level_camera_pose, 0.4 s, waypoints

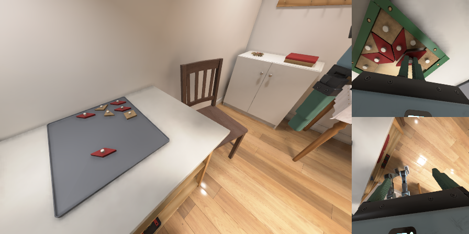R 279 146 151, 0 100 0, 100 0 -1, 110. L -720 364 105, 0 100 0, 29 0 96, 11. Base. Head 0 41. Camera 421, 0 66 75, 100 0 0
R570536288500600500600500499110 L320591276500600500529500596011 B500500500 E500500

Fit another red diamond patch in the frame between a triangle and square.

L320594276500600500529500596000
